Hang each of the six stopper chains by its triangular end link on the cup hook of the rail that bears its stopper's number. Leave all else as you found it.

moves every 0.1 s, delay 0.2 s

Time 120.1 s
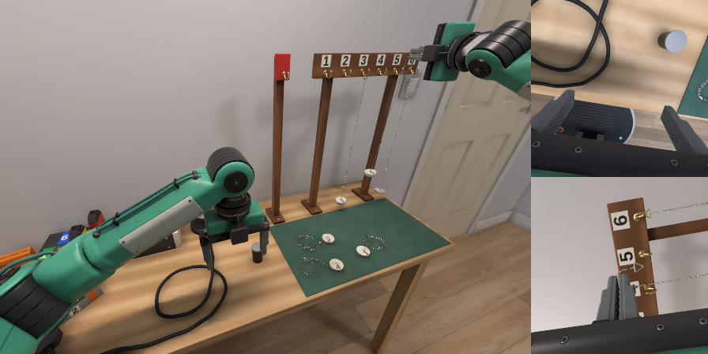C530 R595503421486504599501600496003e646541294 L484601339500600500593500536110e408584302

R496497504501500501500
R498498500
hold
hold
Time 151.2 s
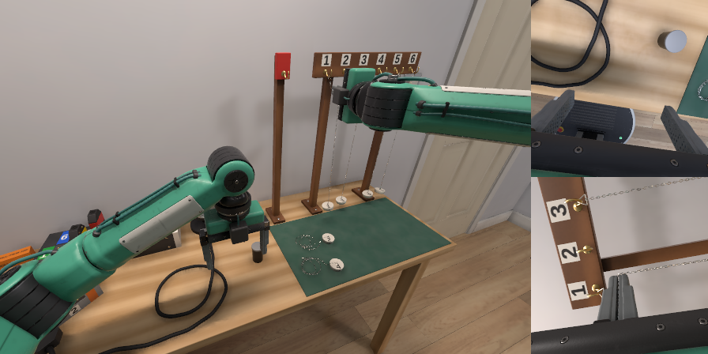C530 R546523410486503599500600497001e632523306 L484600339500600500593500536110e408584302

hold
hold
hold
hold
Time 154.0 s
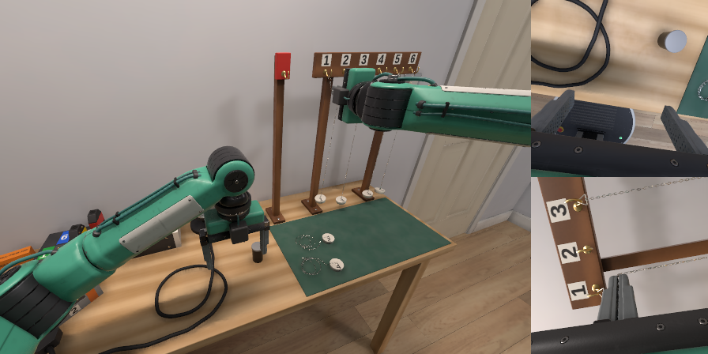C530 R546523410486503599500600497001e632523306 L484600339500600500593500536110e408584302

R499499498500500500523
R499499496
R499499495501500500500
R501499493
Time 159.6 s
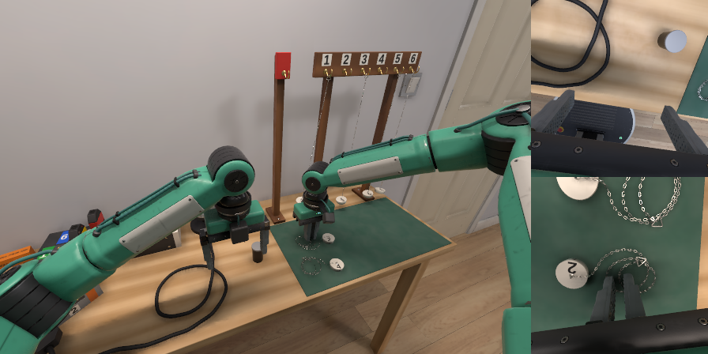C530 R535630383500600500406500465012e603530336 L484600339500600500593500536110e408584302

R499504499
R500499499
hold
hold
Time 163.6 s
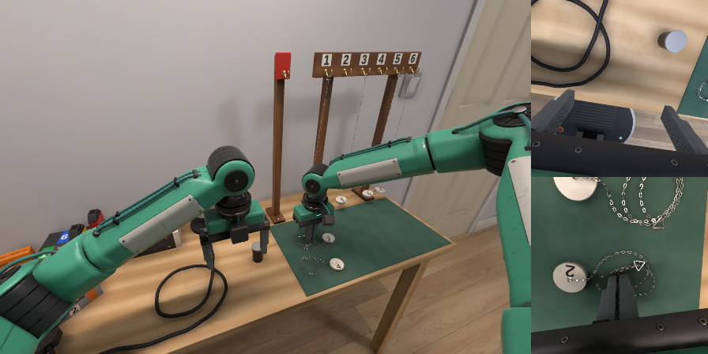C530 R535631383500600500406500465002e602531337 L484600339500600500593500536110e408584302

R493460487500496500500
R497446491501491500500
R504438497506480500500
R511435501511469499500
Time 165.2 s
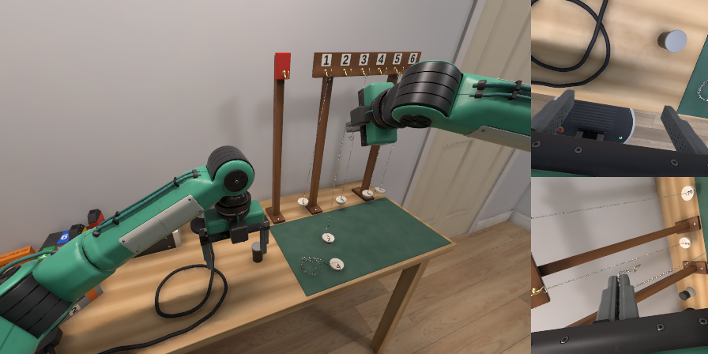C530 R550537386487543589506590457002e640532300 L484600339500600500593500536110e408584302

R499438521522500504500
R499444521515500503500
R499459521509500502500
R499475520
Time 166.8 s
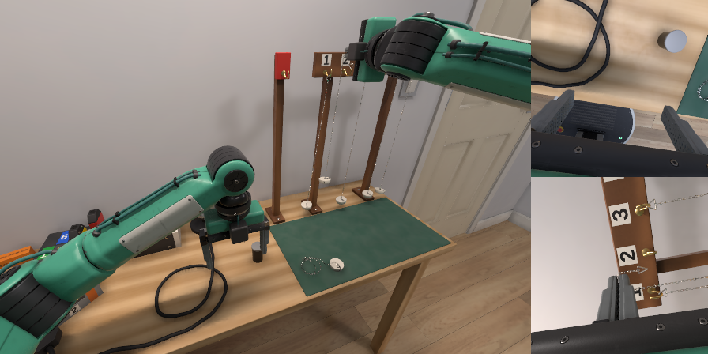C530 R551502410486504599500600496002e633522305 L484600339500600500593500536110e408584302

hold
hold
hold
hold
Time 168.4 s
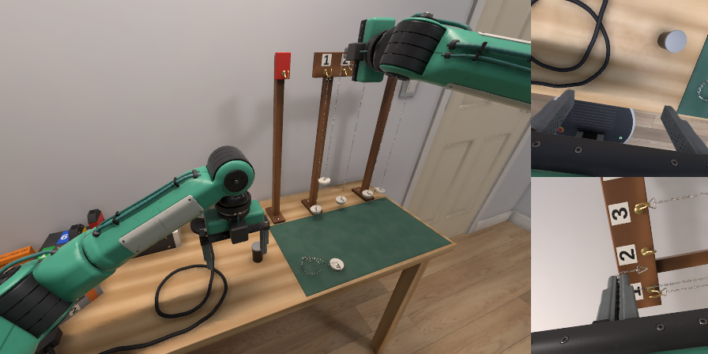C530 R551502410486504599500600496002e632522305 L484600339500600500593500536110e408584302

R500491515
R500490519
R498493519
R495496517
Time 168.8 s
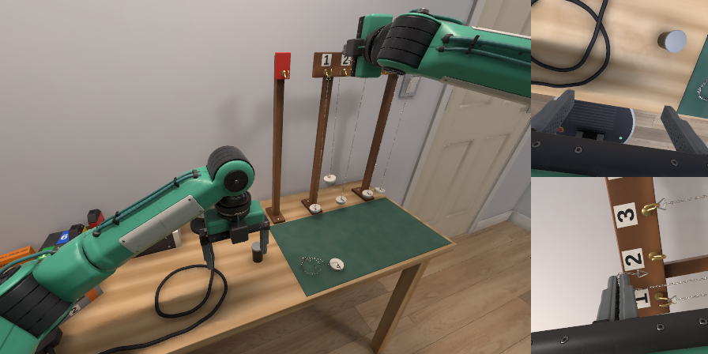C530 R551500416486504599500600496002e630520306 L484600339500600500593500536110e408584302

R495498513
R496498510
R496498511
R495498511
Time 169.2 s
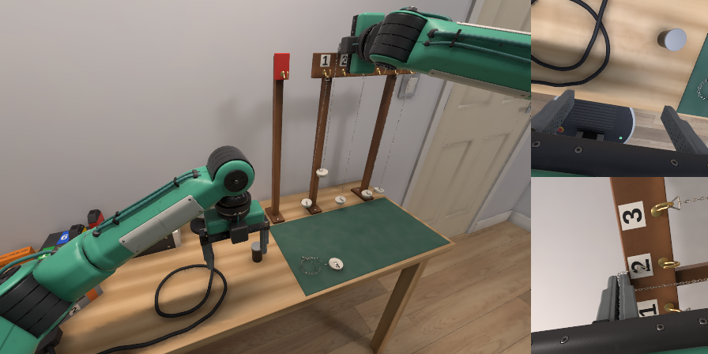C530 R550499421486504599500600495002e626517309 L484600339499600501593500536110e408584303

R495498512
hold
R494498513
hold
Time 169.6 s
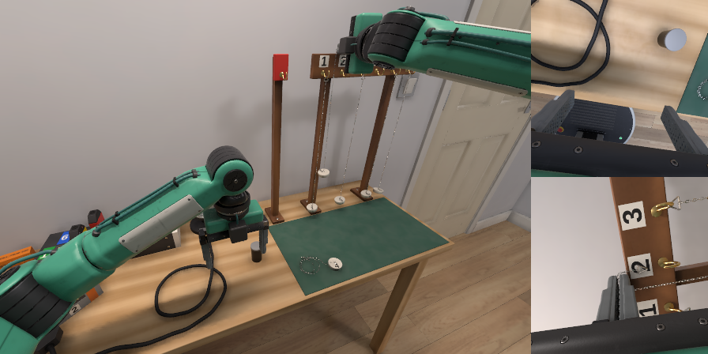C529 R551501420487505599500600495002e625517306 L484601339499600501594500535110e407586303

hold
hold
hold
R495498512 L499501501
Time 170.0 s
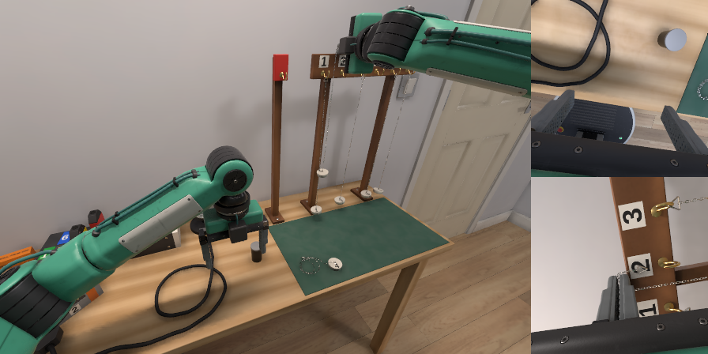C530 R551502424486506599500600494002e626518311 L485602342499600501593500536110e408587306

R497498507
R499498500e504507501
R501498492e507509499
R502499484e510510495
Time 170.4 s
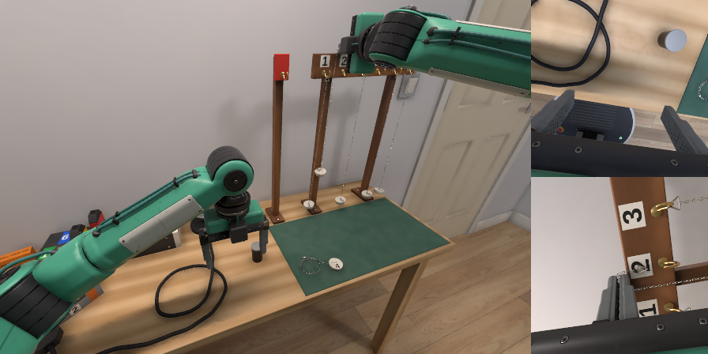C529 R552501419488506599500600495002e626517306 L484601339500600500594500535110e407586303

R503501476e512511493
R503503474
R501505480 L500498498
R499504487
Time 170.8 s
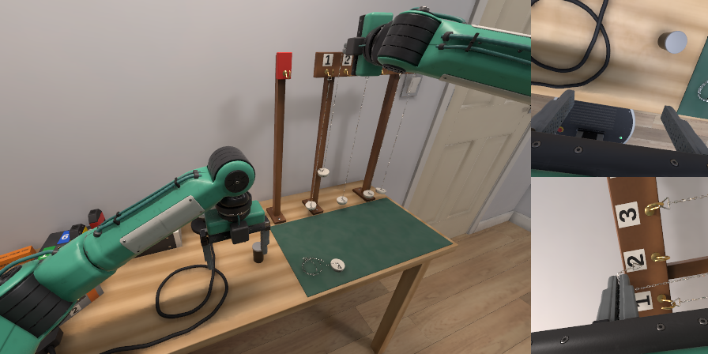C530 R552500414486504599500600496002e630520306 L485600339500600500593500536110e409584302

R498502494
R497500498
hold
hold
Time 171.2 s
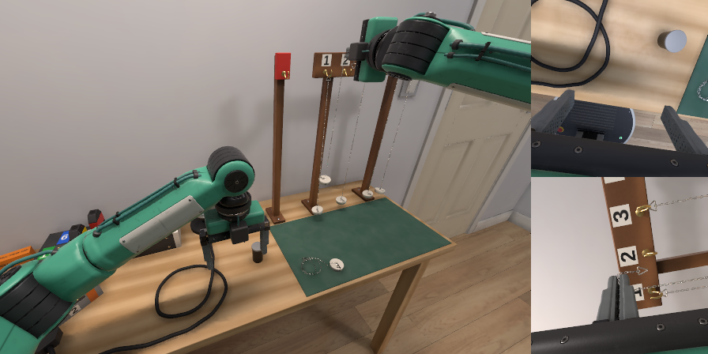C530 R551502410486504599500600496002e633522304 L484600339500600500593500536110e408584302

hold
R499498498
hold
hold
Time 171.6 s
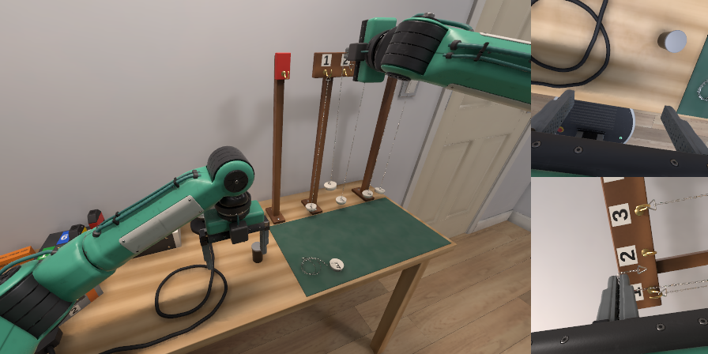C530 R551502410486504599500600496002e633522304 L484600339500600500593500536110e408584302

hold
hold
hold
hold
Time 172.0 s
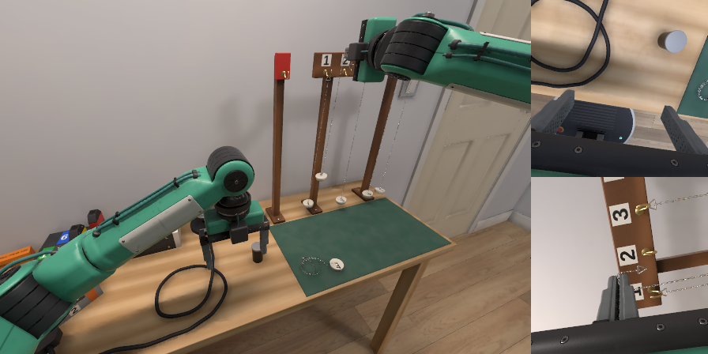C530 R551502410486504599500600496002e633522304 L484600339500600500593500536110e408584302

hold
hold
hold
R501495505
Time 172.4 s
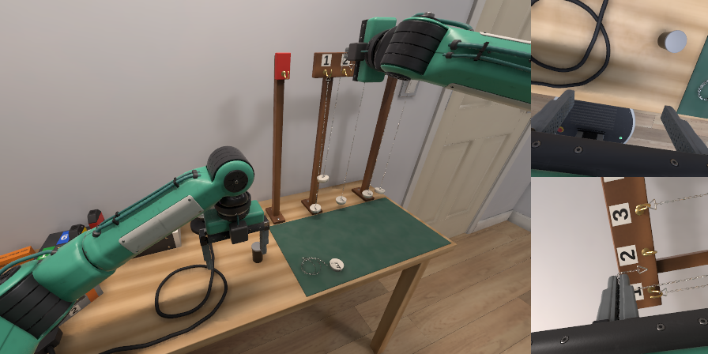C530 R551502410486504599500600496002e633522304 L484600339500600500593500536110e408584302

R502493511
R502496514
R502500513
R501503509
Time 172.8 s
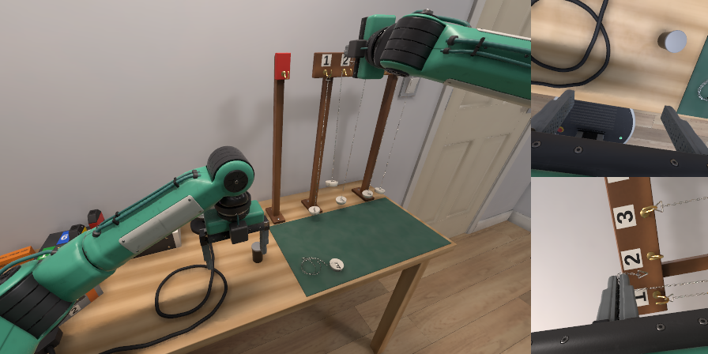C530 R552501414486504599500600496002e632521305 L484600339500600500593500536110e408584302

R499506503
R499506499
R500504497
R501501495
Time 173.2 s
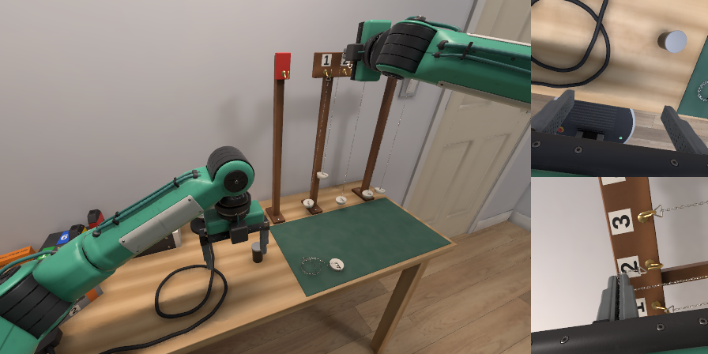C530 R552503417486504599500600496002e631521306 L484600339500600500593500536110e408584302

R502499493
R503498492
R502498491
R502499492
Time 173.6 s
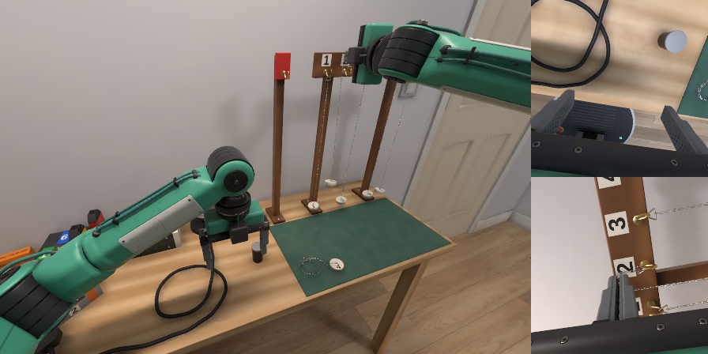C530 R553504416486504599500600496002e632522306 L484600339500600500593500536110e408584302

R501500494
R501504495
R500509495
R500514496
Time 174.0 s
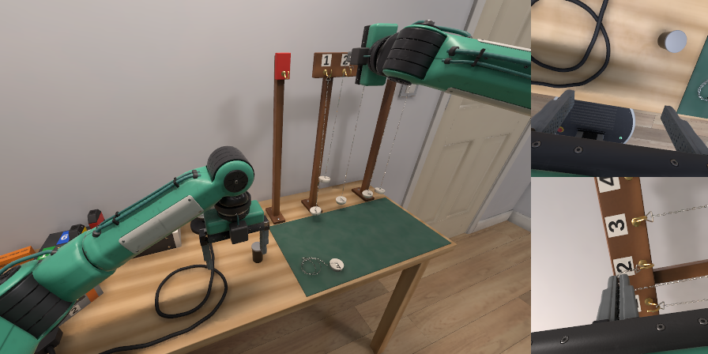C530 R554505413486504599500600496002e633523305 L484600339500600500593500536110e408584302

R500518498
R499523499e503513504
R499526500e503515505
R499525500
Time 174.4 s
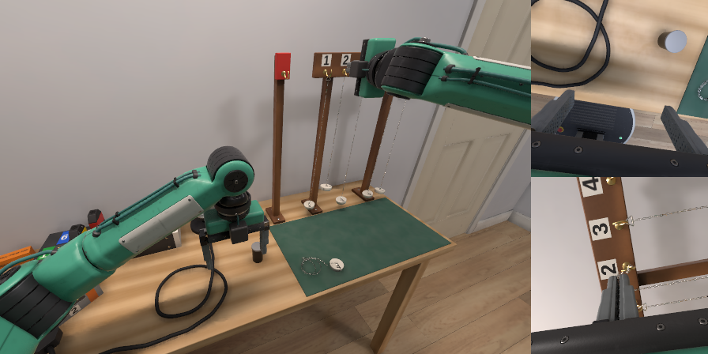C530 R554512413486504599500600496002e635527304 L484600339500600500593500536110e408584302

R499520500
R498513500
R498507500
hold
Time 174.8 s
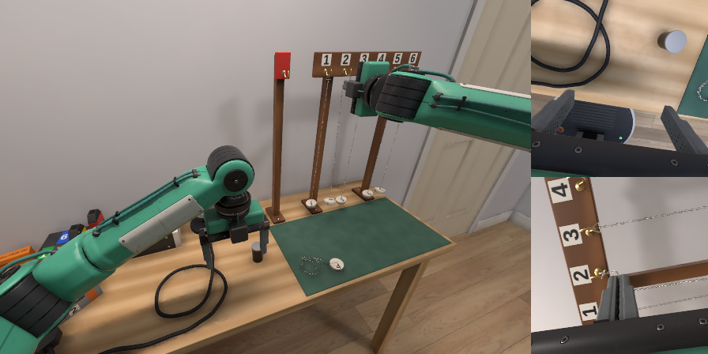C530 R554522413486504599500600496002e636532306 L484600339500600500593500536110e408584302

hold
hold
hold
hold
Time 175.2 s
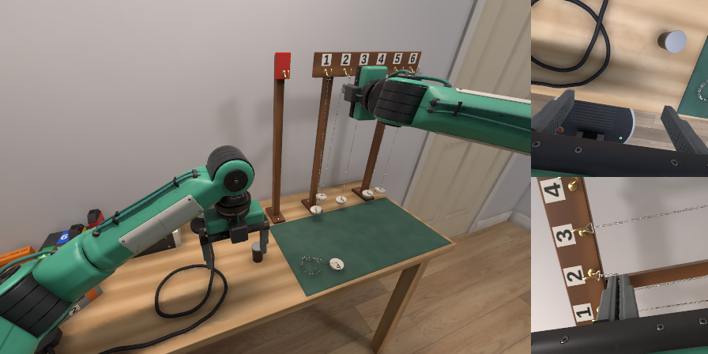C530 R554523413486504599500600496002e636532306 L484600339500600500593500536110e408584302

hold
hold
hold
R499499498
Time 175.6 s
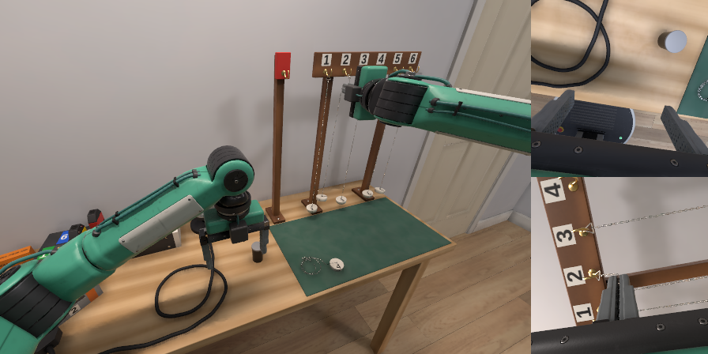C530 R554523413486504599500600496002e636532306 L484600339500600500593500536110e408584302

hold
hold
hold
hold
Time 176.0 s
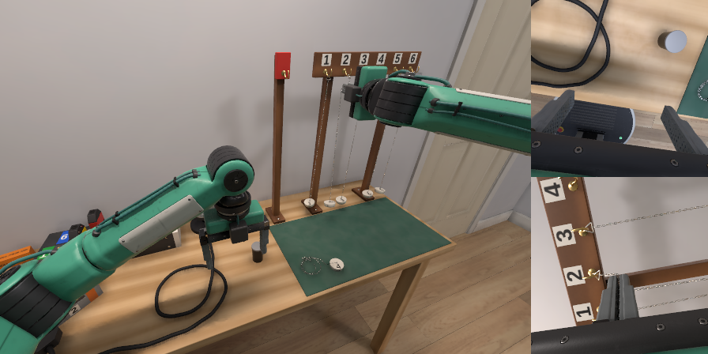C530 R554523413486504599500600496002e636532306 L484600339500600500593500536110e408584302

hold
hold
hold
hold
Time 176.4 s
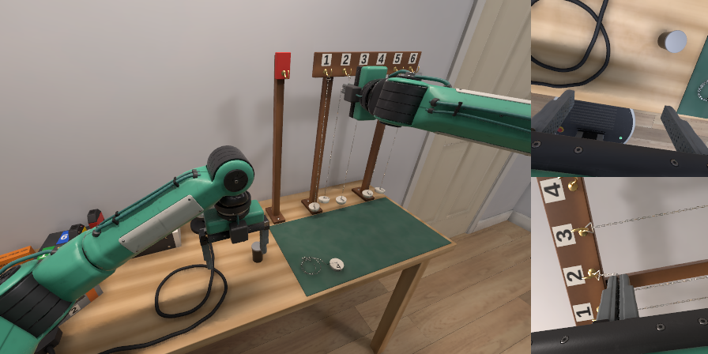C530 R554523413486504599500600496002e636532306 L484600339500600500593500536110e408584302

hold
hold
hold
hold
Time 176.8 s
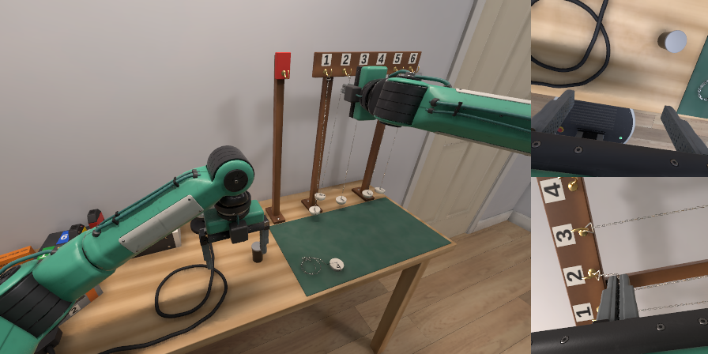C530 R554523413486504599500600496002e637532306 L484600339500600500593500536110e408584302

hold
hold
hold
hold
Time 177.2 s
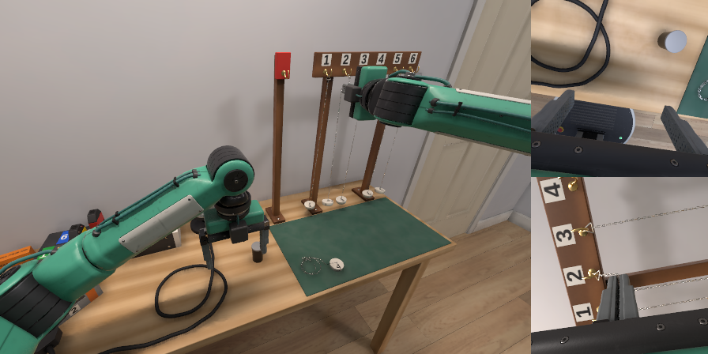C530 R554523413486504599500600496002e637532306 L484600339500600500593500536110e408584302

hold
hold
hold
hold
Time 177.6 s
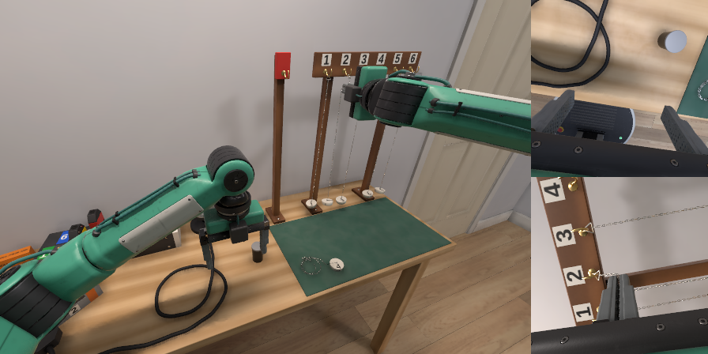C530 R554523413486504599500600496002e637532306 L484600339500600500593500536110e408584302

hold
hold
hold
hold
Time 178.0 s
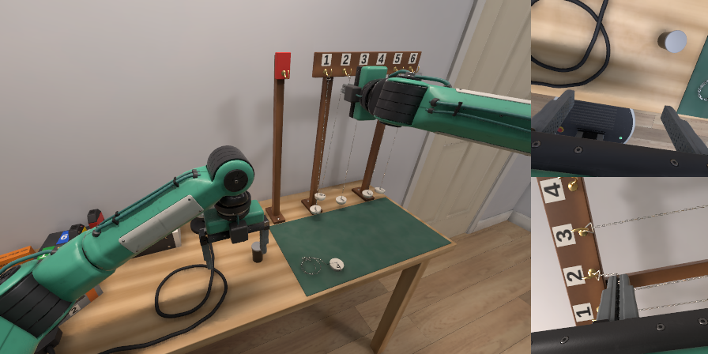C530 R554523413486504599500600496002e637532306 L484600339500600500593500536110e408584302

hold
hold
hold
hold
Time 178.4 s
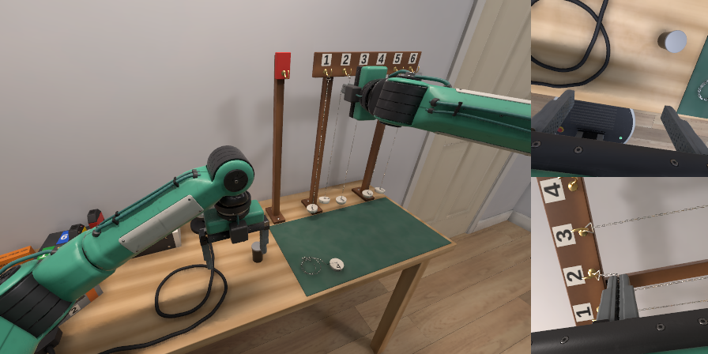C530 R554523413486504599500600496002e637532306 L484600339500600500593500536110e408584302

hold
hold
R500499499500500500522
R500500498
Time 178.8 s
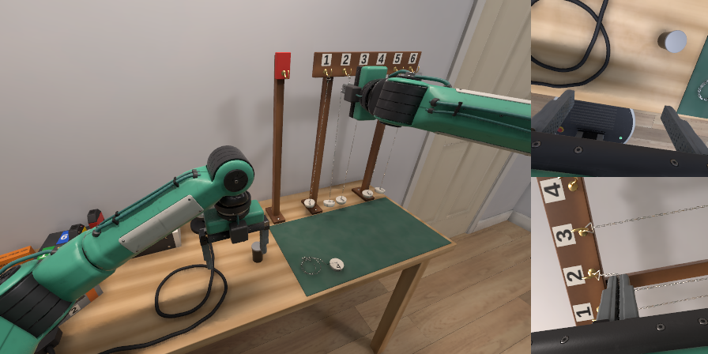C530 R554523413486504599500600496002e637532306 L484600339500600500593500536110e408584302

R501500495
R502500491
R503501485
R502506480
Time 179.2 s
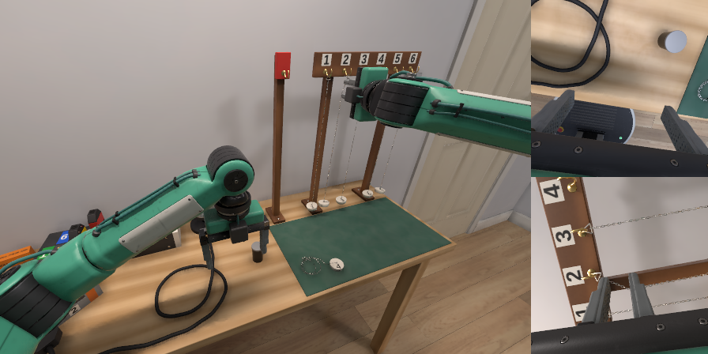C530 R554523412486504599500600496024e637533306 L484600339500600500593500536110e408584302

R498515476498500498500
R494525474494500494500
R490536472488498486500
R487544471482496478526e499495499
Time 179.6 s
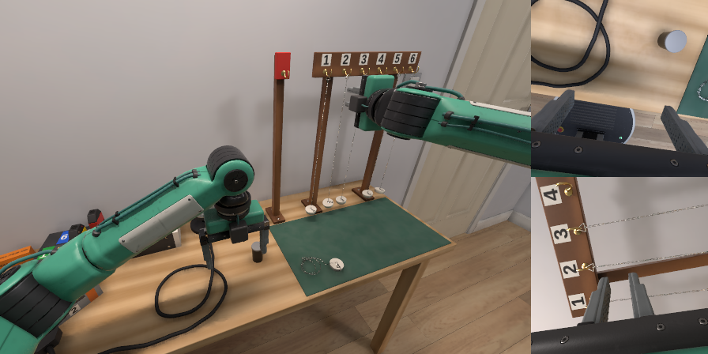C530 R554529404486506599502600494024e640537303 L484600339500600500593500536110e408584302

R486551470475493472500e495485501
R486555469470490469500e489476504
R487557468469486468500
R487558469468482470500
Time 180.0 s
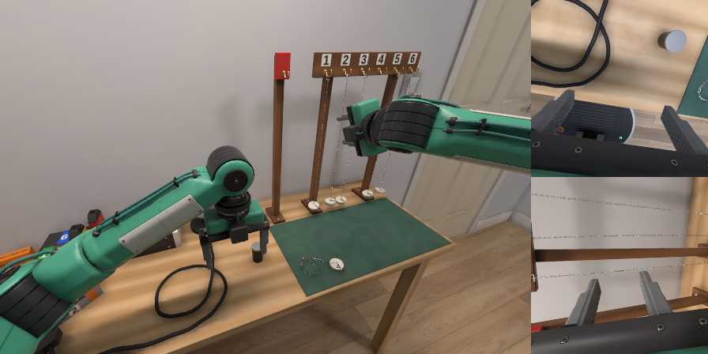C530 R549549392486539591536588468050e640535302 L484600339500600500593500536110e408584302

R487558470467478473500e478473514
R486558469467476475500e475478521
R486558470467473479500e472484526
R486558470467471483500e469490530
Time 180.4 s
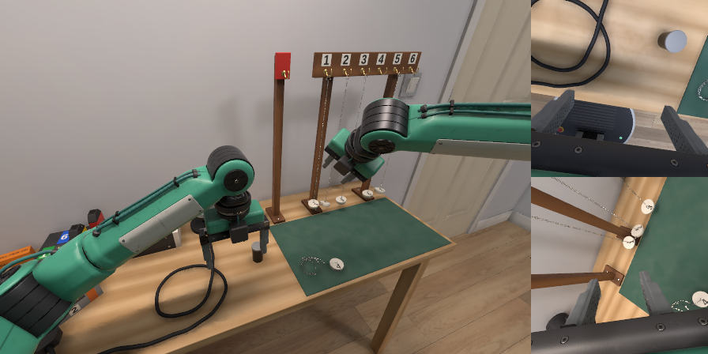C530 R544573380491580559577544453050e633524305 L484600339500600500593500536110e408584302

R486560469469470487500e470500532
R486562468473470490500e472509534
R487563469481470494500
R489561471489473497500
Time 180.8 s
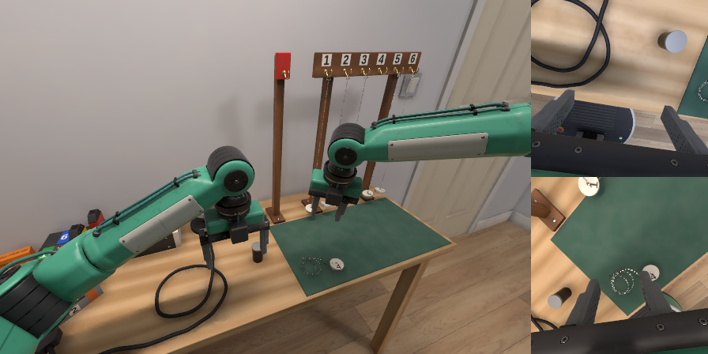C530 R539599367497599515598506480050e621519317 L484600339500600500593500536110e408584302

R492549476496480499500
R494534482499487500500
R496517490
R498506496500498500500
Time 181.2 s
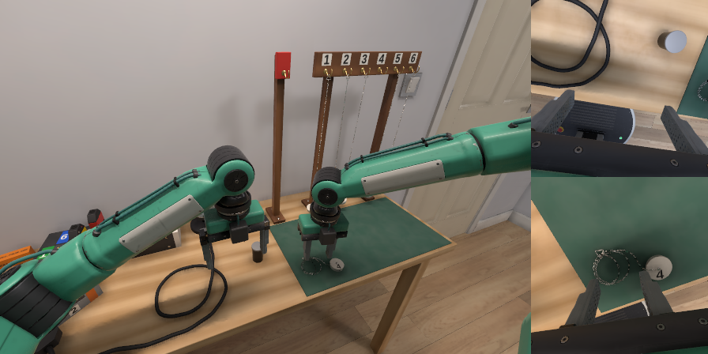C530 R535621357500600500599500512050e613525327 L484600339500600500593500536110e408584302

hold
hold
R500498499
hold
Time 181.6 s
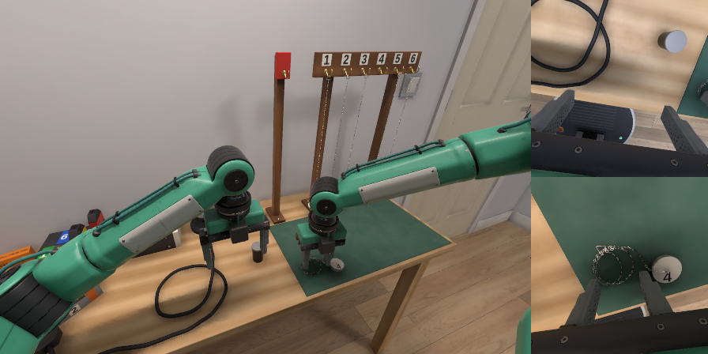C530 R534626355500600499598500518050e612527329 L484600339500600500593500536110e408584302

hold
hold
hold
R500499500
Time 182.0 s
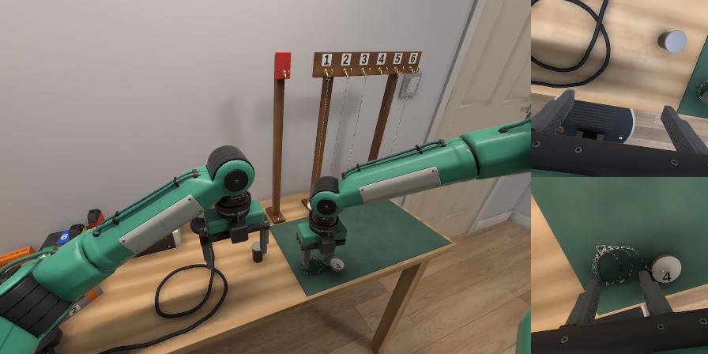C530 R534625355500600500598500518050e612527329 L484600339500600500593500536110e408584302

hold
hold
hold
hold
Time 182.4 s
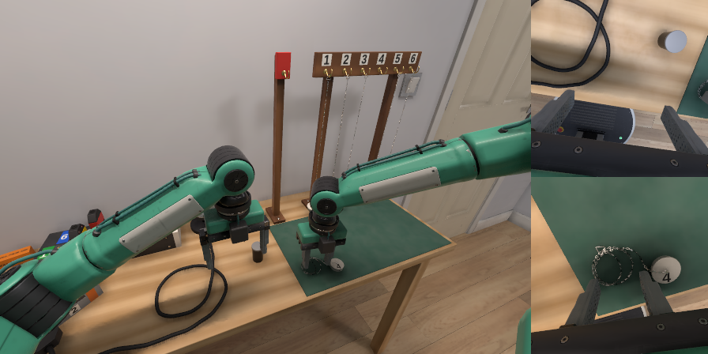C530 R534625355500600500598500518050e612527329 L484600339500600500593500536110e408584302

hold
hold
hold
hold
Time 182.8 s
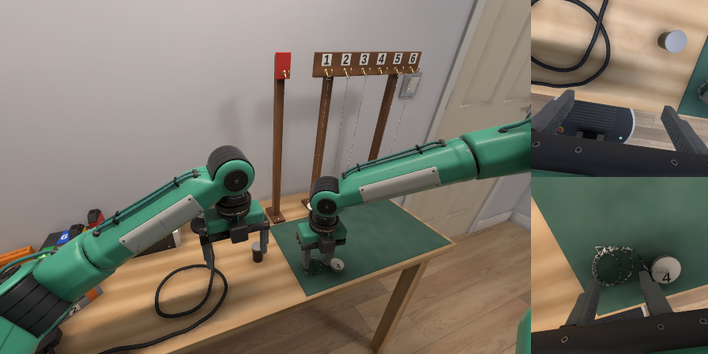C530 R534625355500600500598500518050e612527329 L484600339500600500593500536110e408584302

hold
hold
hold
R500499499500500500462
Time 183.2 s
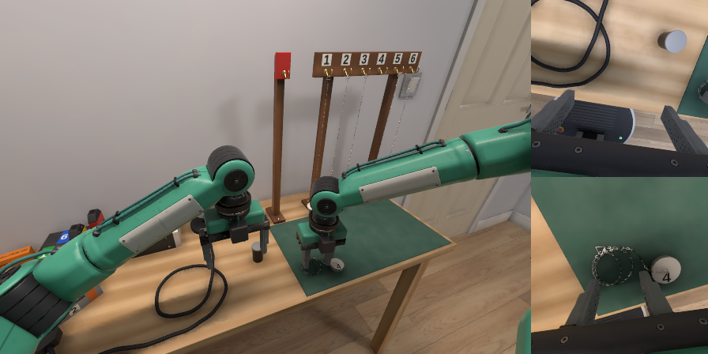C530 R534625355500600500598500518050e612527329 L484600339500600500593500536110e408584302

R500500500
R500502501
R500503502501501500500
R501502502
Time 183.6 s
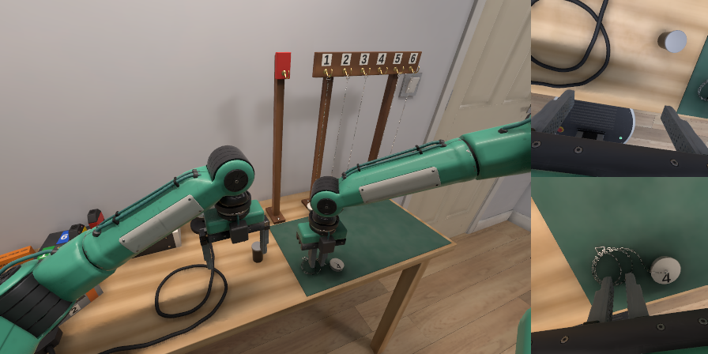C530 R534626355500600499598500518012e612527329 L484600339500600500593500536110e408584302

R501502502
R501502502
R500503502500501500500
R500503502
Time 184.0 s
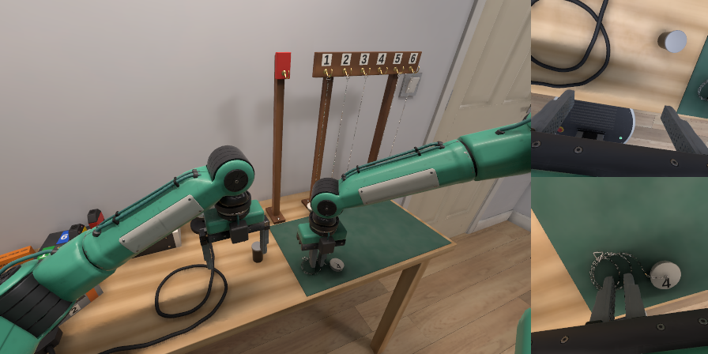C530 R535627357500600500599500517012e612528329 L484600339500600500593500536110e408584302

R500503501
R500503500
R500503499
R500503499
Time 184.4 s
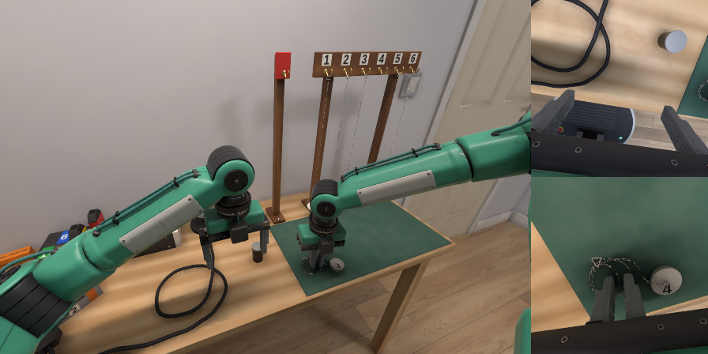C530 R535629358500600500599500516012e611528330 L484600339500600500593500536110e408584302

R499504499
R499504499
R500499499
hold
